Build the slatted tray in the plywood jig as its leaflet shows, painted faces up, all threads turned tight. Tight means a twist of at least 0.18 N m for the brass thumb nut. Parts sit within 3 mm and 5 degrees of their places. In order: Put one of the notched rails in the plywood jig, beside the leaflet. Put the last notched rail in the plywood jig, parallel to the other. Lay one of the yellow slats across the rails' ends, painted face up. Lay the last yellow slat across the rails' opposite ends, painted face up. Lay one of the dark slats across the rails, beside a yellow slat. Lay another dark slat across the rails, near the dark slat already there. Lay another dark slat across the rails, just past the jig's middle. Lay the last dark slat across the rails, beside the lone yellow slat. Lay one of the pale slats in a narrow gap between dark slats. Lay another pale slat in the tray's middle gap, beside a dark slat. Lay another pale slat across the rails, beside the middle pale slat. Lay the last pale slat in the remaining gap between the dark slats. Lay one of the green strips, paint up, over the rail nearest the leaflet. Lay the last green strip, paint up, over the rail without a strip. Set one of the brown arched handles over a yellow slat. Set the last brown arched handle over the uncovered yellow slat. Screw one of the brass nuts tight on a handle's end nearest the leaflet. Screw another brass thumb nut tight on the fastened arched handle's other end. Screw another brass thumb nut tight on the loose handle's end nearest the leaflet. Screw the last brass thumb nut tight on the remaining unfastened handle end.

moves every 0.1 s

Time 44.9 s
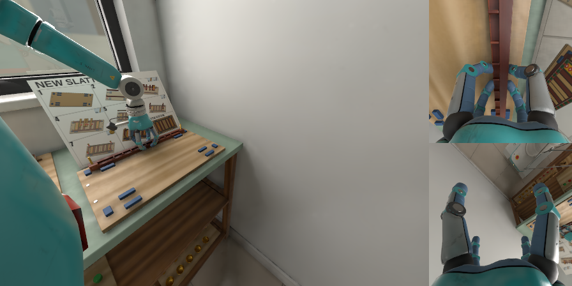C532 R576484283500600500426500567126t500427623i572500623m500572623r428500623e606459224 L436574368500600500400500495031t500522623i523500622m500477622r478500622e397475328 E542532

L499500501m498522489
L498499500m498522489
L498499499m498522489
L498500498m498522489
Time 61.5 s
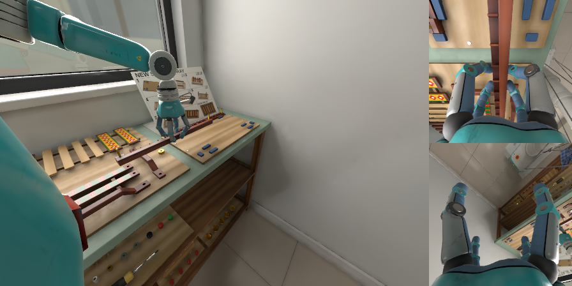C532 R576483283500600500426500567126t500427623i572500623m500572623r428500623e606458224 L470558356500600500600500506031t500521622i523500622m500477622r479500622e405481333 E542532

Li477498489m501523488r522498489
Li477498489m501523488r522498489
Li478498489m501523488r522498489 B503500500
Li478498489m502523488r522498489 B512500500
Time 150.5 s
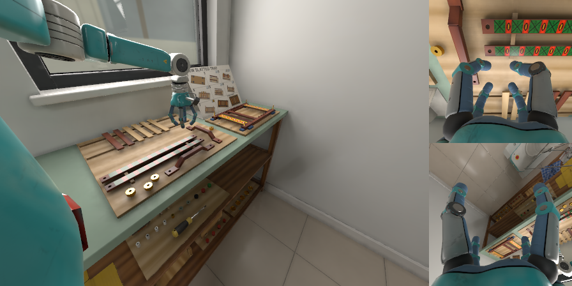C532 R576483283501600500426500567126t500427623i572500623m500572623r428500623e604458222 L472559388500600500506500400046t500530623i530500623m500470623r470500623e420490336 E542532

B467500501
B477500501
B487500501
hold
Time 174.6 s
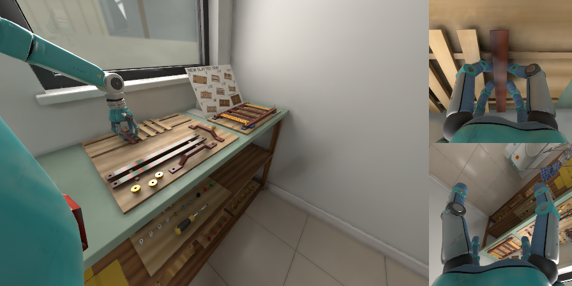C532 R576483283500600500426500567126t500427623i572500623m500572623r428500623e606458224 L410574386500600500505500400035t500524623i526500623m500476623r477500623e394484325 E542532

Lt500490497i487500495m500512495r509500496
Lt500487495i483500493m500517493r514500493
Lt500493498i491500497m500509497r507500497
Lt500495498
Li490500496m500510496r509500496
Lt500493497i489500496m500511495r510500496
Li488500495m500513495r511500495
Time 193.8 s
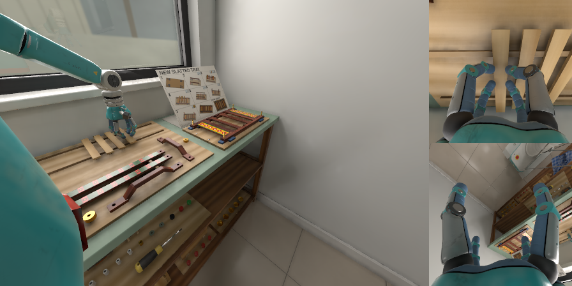C532 R576483283500600500426500567126t500427623i572500623m500572623r428500623e606458224 L409570385500600500506500400028t500520622i522500622m500478622r478500623e393481324 E542532

L514466499
L534467498
L553475495
L564486494
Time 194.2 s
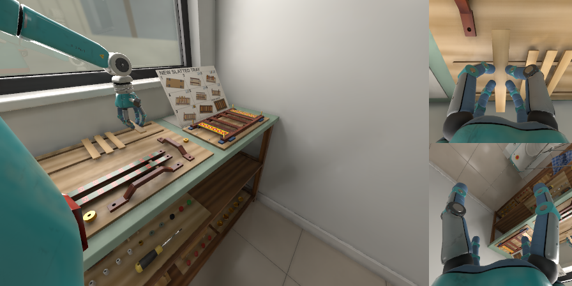C532 R576483283500600500426500567126t500427623i572500623m500572623r428500623e606458224 L426558383500600500506500400028t500520622i521500623m500479623r478500623e393474325 E542532

L568494494
L570498494
L570498494
L569499494
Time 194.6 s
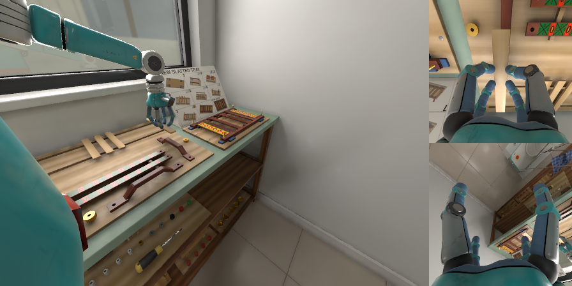C532 R576483283500600500426500567126t500427623i572500623m500572623r428500623e606458224 L452558381500600500506500400028t500520622i521500623m500479623r478500623e404482332 E542532

L566499494
L556499494
L544499495
L530498496
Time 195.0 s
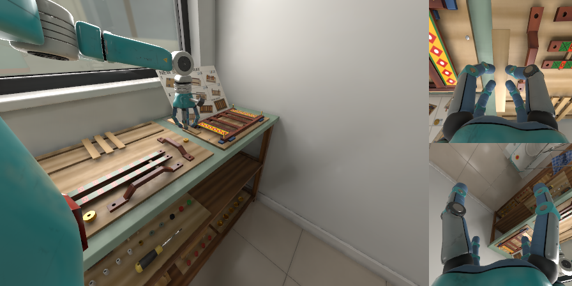C532 R576483283500600500426500567126t500427623i572500623m500572623r428500623e606458224 L478558378500600500506500400028t500520622i521500623m500478623r478500623e419489337 E542532

L519498498
L508499499
L502499499
hold
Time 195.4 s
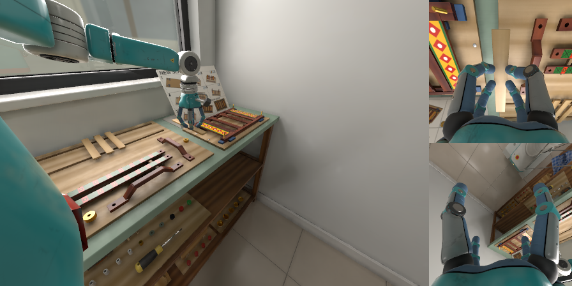C532 R576483283500600500426500567126t500427623i572500623m500572623r428500623e606458224 L482558378500600500506500400028t500520622i521500623m500478623r478500623e423491338 E542532

hold
hold
hold
B502500499
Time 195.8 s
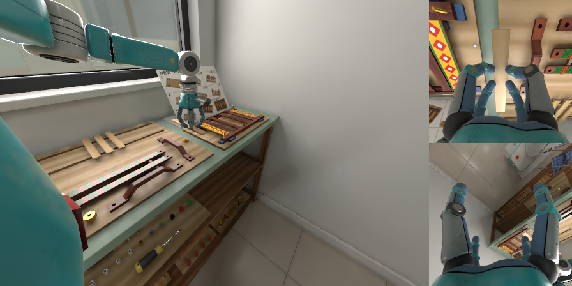C532 R576483283500600500426500567126t500427623i572500623m500572623r428500623e606458224 L482558378500600500506500400028t500520622i521500623m500478623r478500623e422491338 E542532

B510500499
B522500499
B534500499
B544500499
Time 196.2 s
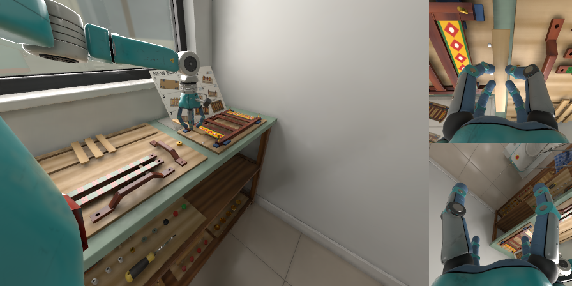C532 R576483283501600500426500567126t500427623i572500623m500572623r428500623e604458222 L482558378500600500506500400028t500520622i521500623m500478623r478500623e421491337 E542532

B553500500
B560500500
L500499500 B564500500
B566500500
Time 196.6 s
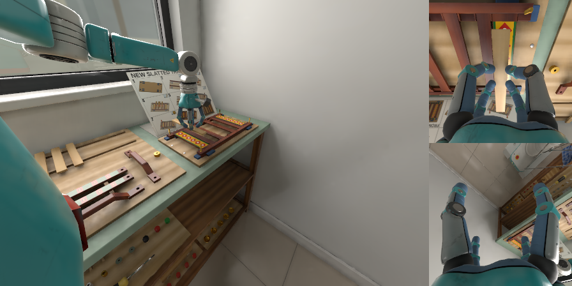C532 R576483283500600500426500567126t500427623i572500623m500572623r428500623e603458221 L481558378500600500506500400028t500520622i521500623m500478623r478500623e420490335 E542532

B566500500
B562500500
B556500500
B549500500
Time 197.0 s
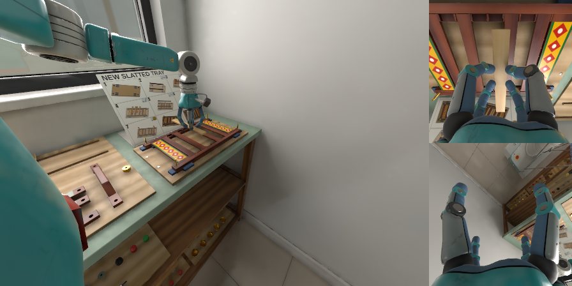C532 R576483283500600500426500567126t500427623i572500623m500572623r428500623e604458222 L481558378500600500506500400028t500520622i521500623m500478623r478500623e420490336 E542532

B540500500
B528500500
B515500500
hold
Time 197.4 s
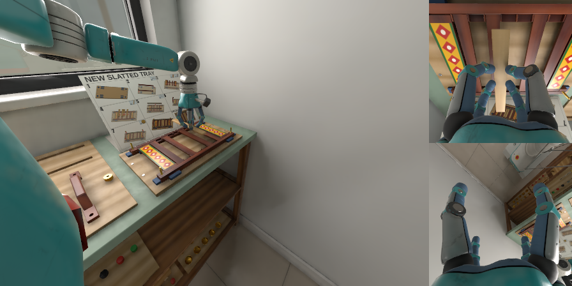C532 R576483283500600500426500567126t500427623i572500623m500572623r428500623e605458223 L481558378500600500506500400028t500520622i521500623m500478623r478500623e421490337 E542532

hold
hold
hold
hold
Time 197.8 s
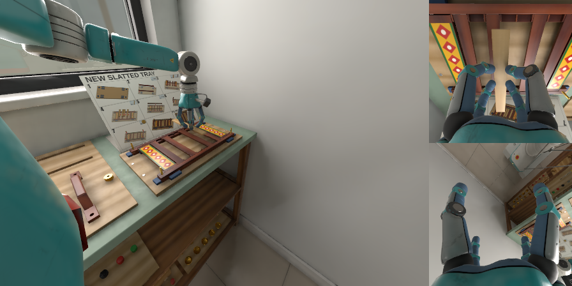C532 R576483283500600500426500567126t500427623i572500623m500572623r428500623e606458224 L481558378500600500506500400028t500520622i521500623m500478623r478500623e422490338 E542532

hold
hold
hold
hold
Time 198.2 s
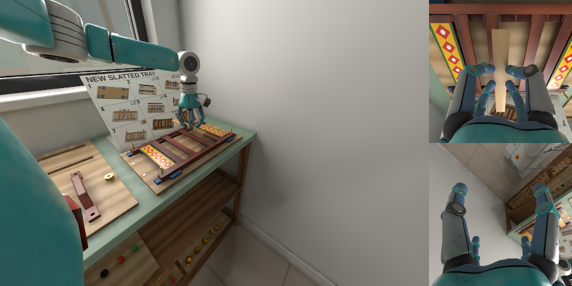C532 R576483283500600500426500567126t500427623i572500623m500572623r428500623e606458224 L481558378500600500506500400028t500520622i521500623m500478623r478500623e422490338 E542532

L504499501
L509499503
L518500508
L525503511
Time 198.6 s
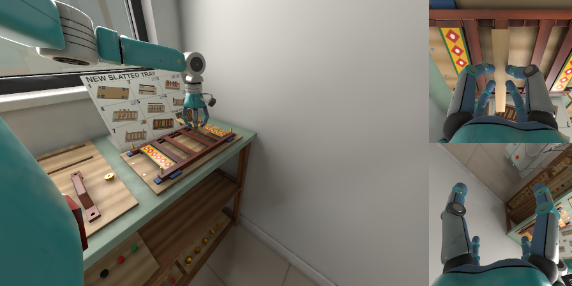C532 R576483283500600500426500567126t500427623i572500623m500572623r428500623e606458224 L487558381500600500506500400028t500520622i521500623m500478623r478500623e427492339 E542532

L522514509
L513523505
L505520502
L501512500
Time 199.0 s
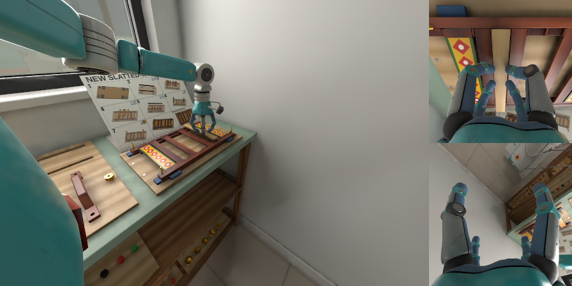C532 R576483283500600500426500567126t500427623i572500623m500572623r428500623e606458224 L492567383500600500506500400028t500520622i521500623m500478623r478500623e437497339 E542532

L499506499
hold
hold
hold
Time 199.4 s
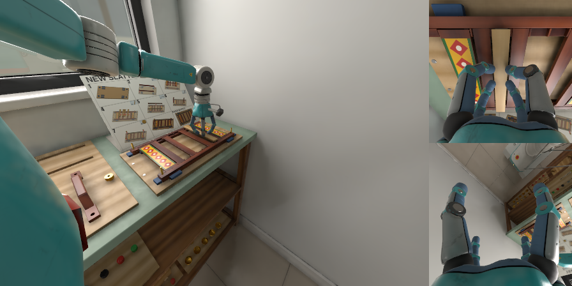C532 R576483283500600500426500567126t500427623i572500623m500572623r428500623e606458224 L492568383500600500506500400028t500520622i521500623m500478623r478500623e437497339 E542532

L499499499501500500500
L499501499
L498503499501501501500
L499505500
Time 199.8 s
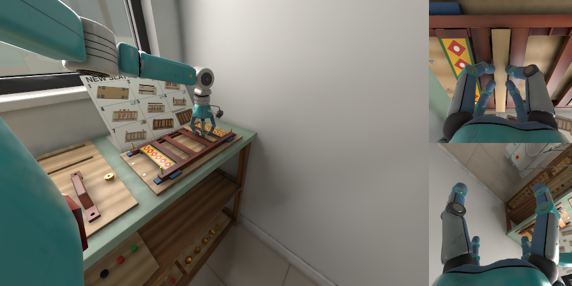C532 R576483283500600500426500567126t500427623i572500623m500572623r428500623e606458224 L492569383499600501505501400028t500520622i521500623m500478623r478500623e437498339 E542532

L500504500
L500502500
hold
L498499498
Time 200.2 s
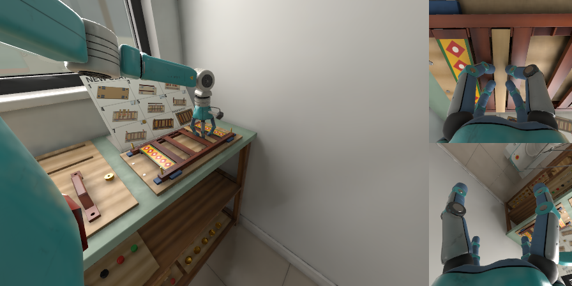C532 R576483283500600500426500567126t500427623i572500623m500572623r428500623e606458224 L492570383499600501505501400028t500520622i521500623m500478623r478500623e438498339 E542532

L498499497
L500499497499500499500
L501499497
L502499498499500499500
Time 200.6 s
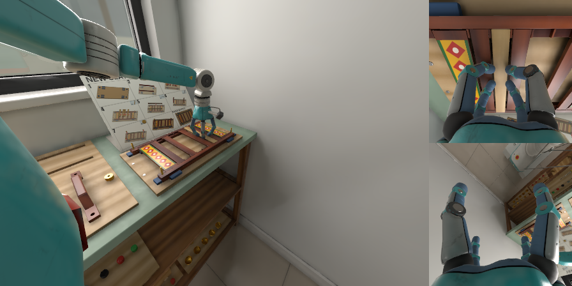C532 R576483283500600500426500567126t500427623i572500623m500572623r428500623e606458224 L492570383500600501506501400028t500520622i521500623m500478623r478500623e437498338 E542532

L501499499
L499499498
hold
L499500499
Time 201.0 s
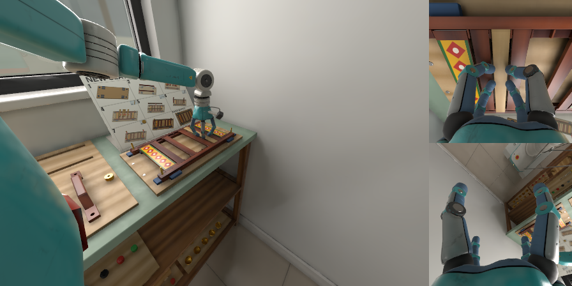C532 R576483283500600500426500567126t500427623i572500623m500572623r428500623e606458224 L492570383500600501506501400028t500520622i521500623m500478623r478500623e437498338 E542532

L499500500
hold
hold
Lt500492496i487500494m500513494r513500494
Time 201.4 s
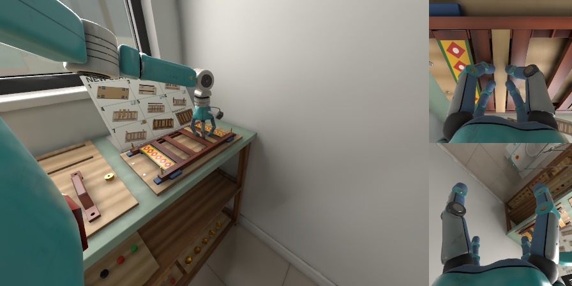C532 R576483283500600500426500567126t500427623i572500623m500572623r428500623e606458224 L492570383500600500506500400028t500520622i521500623m500478623r478500623e437499339 E542532

Lt500496498i492500496m500508496r509500496
Lt500503500i500500499m500500499r500500499
Lt500508501i506500500m500494500r494500500
Lt500509501i508500501m500493501r493500500
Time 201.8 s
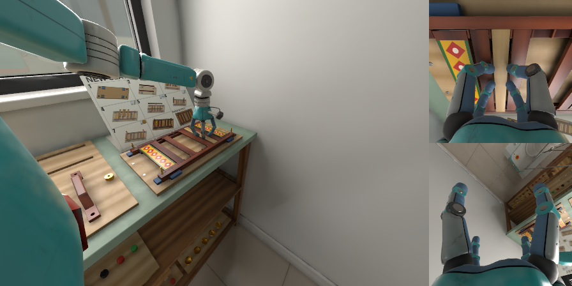C532 R576483283500600500426500567126t500427623i572500623m500572623r428500623e606458224 L492570383500600500506500400034t500524622i523500622m500476622r476500622e437499338 E542532

Lt500507501i508500501m500492501r493500501
Lt500505501i507500501m500494501
Li506500501m500495501r499500501
Lm500496501
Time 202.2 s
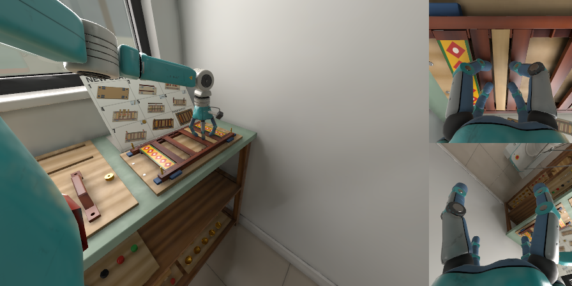C532 R576483283500600500426500567126t500427623i572500623m500572623r428500623e606458224 L492570383500600500505500400045t500529623i529500623m500471623r471500623e437499339 E542532

L499496499t500502500
L499490500
L496480501t500499500i499500500m500501500
L491473501t500498500i497500500
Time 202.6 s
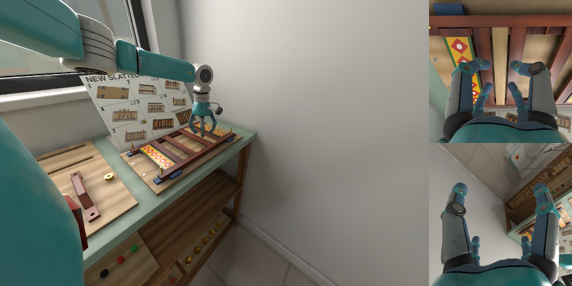C532 R576483283500600500426500567126t500427623i572500623m500572623r428500623e606458224 L491565383500600500505500400048t500530623i531500623m500469624r471500624e436497339 E542532

L476476504m500502500
L464483507
L461490507m500501500
L467495505
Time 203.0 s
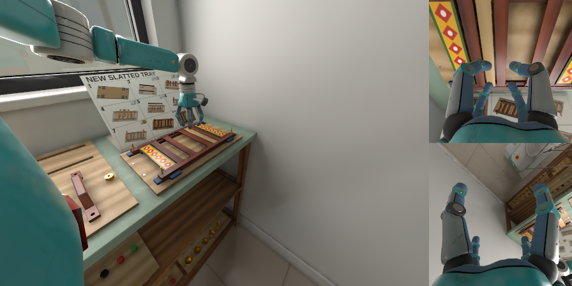C532 R576483283500600500426500567126t500427623i572500623m500572623r428500623e606458224 L477559386500600501506501400045t500529623i529500623m500471624r471500624e425491339 E542532

L477499503
L486499502
L493499501
hold
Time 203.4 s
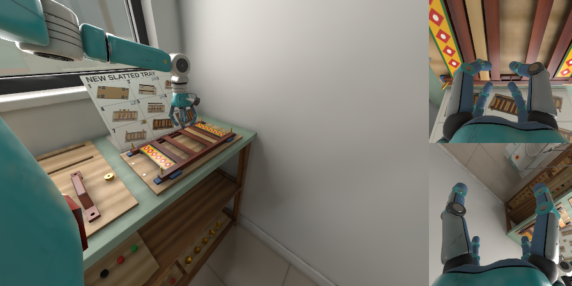C532 R576483283500600500426500567126t500427623i572500623m500572623r428500623e606458224 L472559387500600500505500400045t500529623i529500623m500471624r471500624e421490338 E542532

hold
hold
B498500500
B490500500
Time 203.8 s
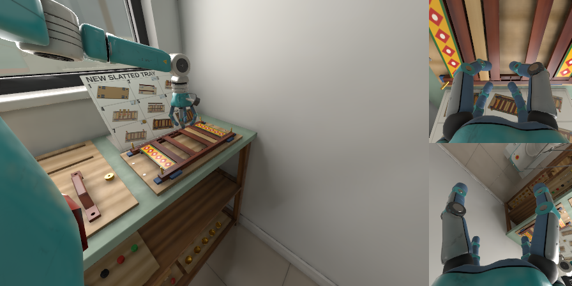C532 R576484283500600500426500567126t500427623i572500623m500572623r428500623e606458224 L472560387500600500505500400045t500529623i529500623m500471624r471500624e421490338 E542532

B480500500
B469500500
B459500499
B451500499
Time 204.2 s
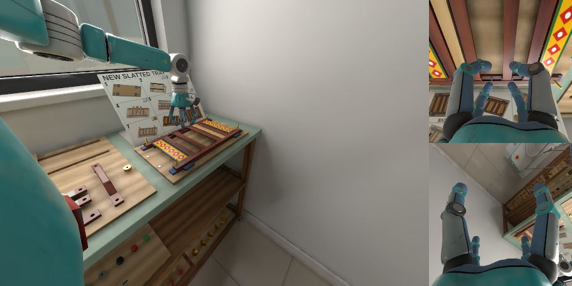C532 R576483283500600500426500567126t500427623i572500623m500572623r428500623e606458224 L472559387500600500505500400045t500529623i529500623m500471624r471500624e420490337 E542532

L499498499 B444500499
B438500499
B434500499
B432500499
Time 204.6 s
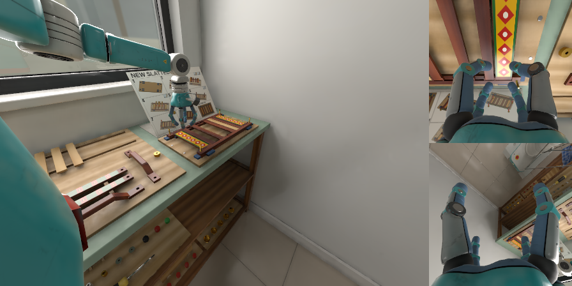C532 R576483283500600500426500567126t500427623i572500623m500572623r428500623e608458227 L472559387500600500505500400045t500529623i529500623m500471624r471500624e423490340 E542532

B432500499
B434500499
B439500499
B445500499
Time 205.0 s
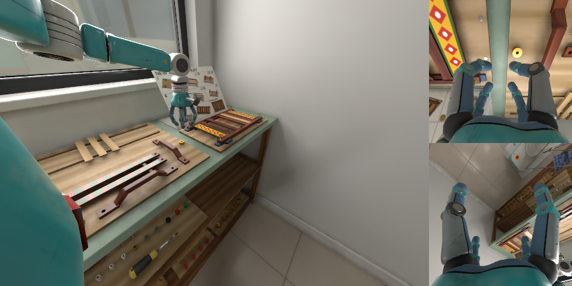C532 R576483283501600500426500567126t500427623i572500623m500572623r428500623e608458226 L472559387500600501505501400045t500529623i529500623m500471624r471500624e423490340 E542532

B452500499
B462500499
B472500499
B483500499
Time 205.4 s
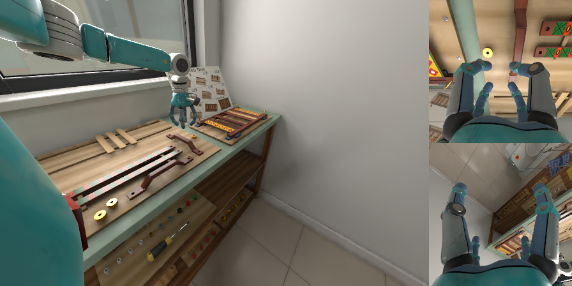C532 R576483283501600500426500567126t500427623i572500623m500572623r428500623e607458225 L472559387500600501505501400045t500529623i529500623m500471624r471500624e421490339 E542532

hold
hold
hold
hold
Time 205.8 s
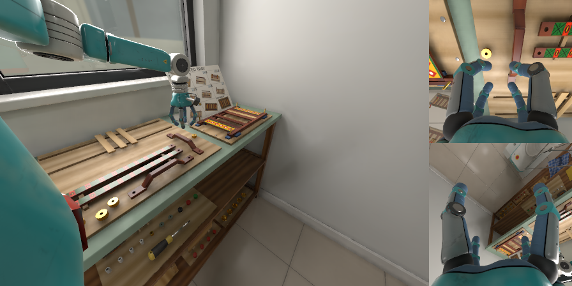C532 R576483283500600500426500567126t500427623i572500623m500572623r428500623e606458224 L472559387500600500505500400045t500529623i529500623m500471624r471500624e420490337 E542532

hold
hold
hold
L494499500t500501500i501500500m500499500r499500500
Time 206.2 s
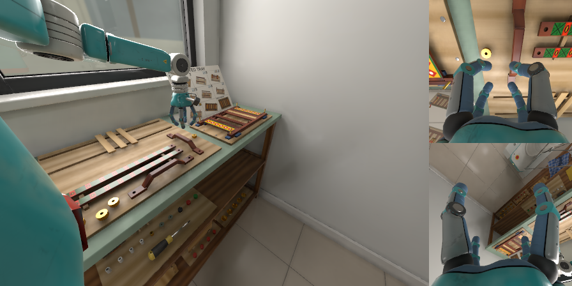C532 R576483283500600500426500567126t500427623i572500623m500572623r428500623e606458224 L472559387500600500505500400045t500529623i529500623m500471624r471500624e420490338 E542532

L486498499
L474498498
L463499498
L450499498
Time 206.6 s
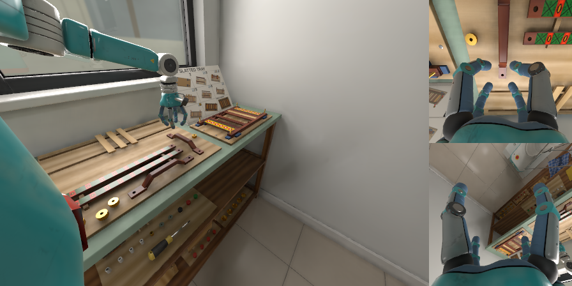C532 R576483283500600500426500567126t500427623i572500623m500572623r428500623e606458224 L460559386500600501505501400046t500530623i530500623m500470624r470500624e413487336 E542532

L439498497
L433498497499500500500
L432499497
L433500498
